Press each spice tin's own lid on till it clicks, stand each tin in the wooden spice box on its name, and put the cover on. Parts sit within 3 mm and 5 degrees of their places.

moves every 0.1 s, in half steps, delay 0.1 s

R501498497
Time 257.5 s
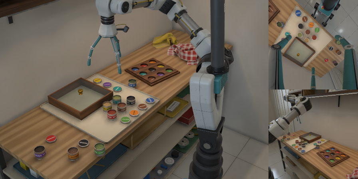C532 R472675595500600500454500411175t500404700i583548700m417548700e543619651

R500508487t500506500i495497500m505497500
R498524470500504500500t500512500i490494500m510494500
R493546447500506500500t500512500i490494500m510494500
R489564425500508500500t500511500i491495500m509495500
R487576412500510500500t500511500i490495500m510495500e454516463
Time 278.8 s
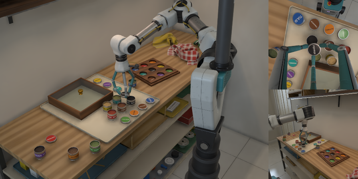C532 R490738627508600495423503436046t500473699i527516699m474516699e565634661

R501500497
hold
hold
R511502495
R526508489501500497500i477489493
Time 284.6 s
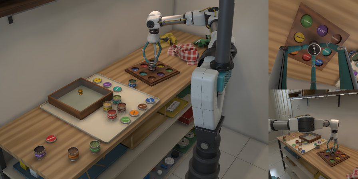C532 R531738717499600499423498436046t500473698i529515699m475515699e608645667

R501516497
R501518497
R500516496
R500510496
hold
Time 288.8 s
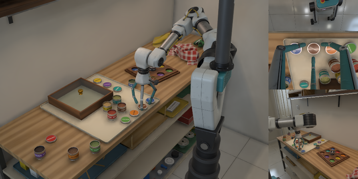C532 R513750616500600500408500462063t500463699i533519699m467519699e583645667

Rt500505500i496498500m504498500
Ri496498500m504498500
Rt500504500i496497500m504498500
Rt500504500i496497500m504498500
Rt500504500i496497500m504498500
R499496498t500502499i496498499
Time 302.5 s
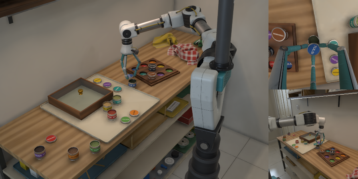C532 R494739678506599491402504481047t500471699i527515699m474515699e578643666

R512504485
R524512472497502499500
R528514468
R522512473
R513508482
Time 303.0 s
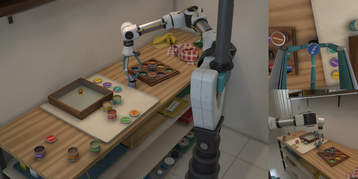C532 R498741674506599490402504481047t500471699i527515699m474515699e582644667

R509504487
R508502489505500504500
R507502492509500509500
R507504492513500512500
R504506491513498512500i478489493m521489493
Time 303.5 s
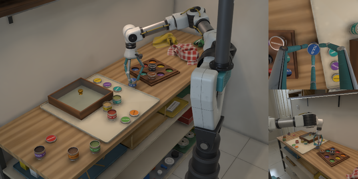C532 R499743672504600492402502482047t500471699i527515699m474515699e585645667

hold
R502502495505500504500
hold
hold
hold
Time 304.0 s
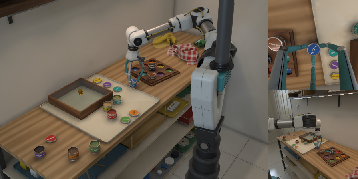C532 R499744672498600498402498481047t500472699i527515699m474515699e589645667

Rt500527491i462480485m537480485
R501502497t500544482i444469469m556469469
R501506497t500548479i438466463m561466463
R501512497i437465462m562465462
R501518497
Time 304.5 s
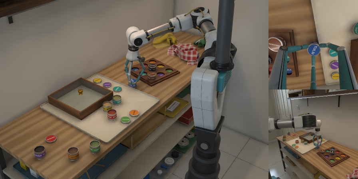C532 R500744672498600498402498481044t500474697i527516699m475515699e589646667

R501522497
R501522497
Rt500547479i439465464m560465464
hold
hold
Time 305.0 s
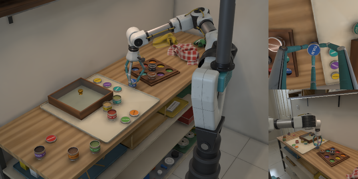C532 R499745672497600498402497481044t500473696i527514698m475515698e589646667

R503524496
R503528496
hold
hold
R503504496t500546482i442469468m557468468e497494499
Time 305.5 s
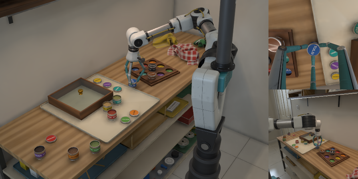C532 R499745672497600498402497481044t500472696i527513698m475514698e589646667

R504482498t500539487i450473476m549473476
R504466507t500531491i458478483m541477483
R505452522t500527493i462480486m536479486
R506448551t500524494i466482487m533481487
R509458579t500522495i469483489m530482489
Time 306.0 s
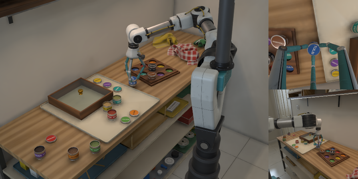C532 R500740674498600498402498481045t500473697i527514699m475514699e590644667

R511472600t500521495i471483490m529484490
R512484611t500520495i472484490m527485490e484500499
R512492615t500519495i473485491m527485491e472502498
R511494618i474486491m526486491e461504498
R511494614502500499500t500519496i474486492m525486492
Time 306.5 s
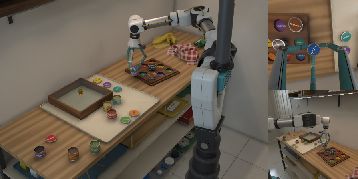C532 R502736698498600497402498481046t500472698i527514699m475514699e588643667

R511496605
R510502582t500518496i475486492m524486492
R508508559
R505506531
hold
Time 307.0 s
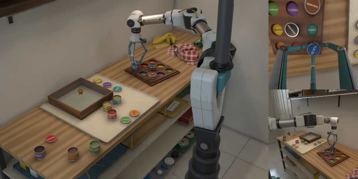C532 R504737718499600497402498481046t500472698i527514699m474514699e580646666

hold
hold
R501502497502500499500
R500508496501498497500
R500514496
R500516496
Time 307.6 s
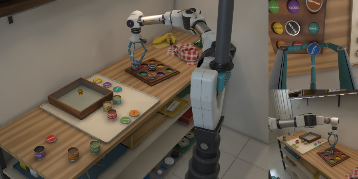C532 R504739719500600498402499481046t500472698i527514699m474514699e577647666

R501516497
R503516496
R503512496
hold
hold
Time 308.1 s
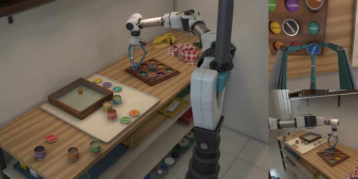C532 R504743719500600498402500480046t500472698i528514699m475514699e577649666

hold
R501496497t500514497i482489495m518490495
R500494496t500505499i494496499m506496499
R500492496t500499500i500501500m499500500
R501490493t500499500i501501500m499500500
R495476482500502500500t500498500i501501500m499501500e496486497
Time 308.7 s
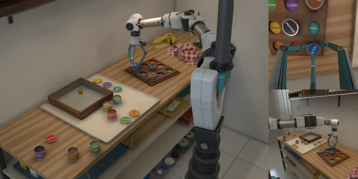C532 R503742719500600498402500480049t500470698i529515700m473515699e577648666

R488462463500504500500t500498500i502501500m499501500
R472460431502506499500t500494500i504502500m495503500
R459470402502510499500t500491501i506504500m492504500
R447482383502510499500t500492501i505504500m493504500
R445490375500512500500e485486497
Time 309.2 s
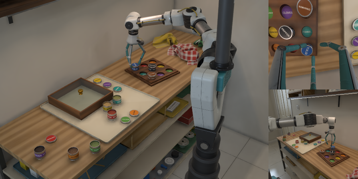C532 R498736706500600499401500485064t500462699i534518700m467519699e579644666

R444496373500512500500t500498500
R444498373500512500500
R444504373500512500500
R445510375500512500500e456498489
R448524381501512502500e453502488
